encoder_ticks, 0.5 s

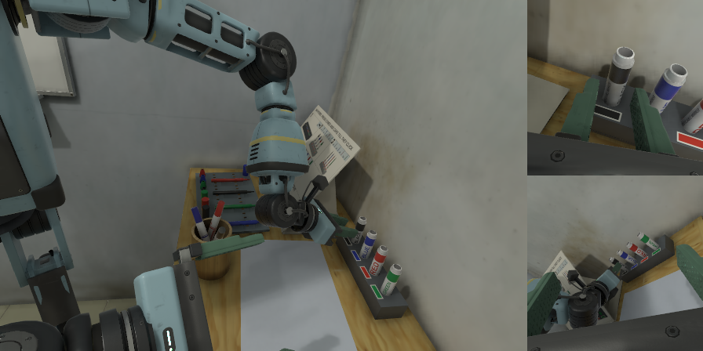R joints 61 -13 -73 58 120 -20 140, 421 332 244, 7 99 -10, 75 -12 -65, 110. L joints 29 78 -73 95 -6 -79 -37, 280 699 88, 28 89 -37, 95 -30 -2, 31. Torso joints 489. Base. Camera 563 194 503, -68 55 -49, 58 81 11
2745,1895,1213,2712,3416,1823,3639,110,2383,2939,1215,3130,1985,1149,1628,31,489,0,0,2048

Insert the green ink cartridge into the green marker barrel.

2749,1897,1209,2716,3414,1827,3645,110,2361,3266,1121,3500,2009,1414,1618,31,488,0,0,2048
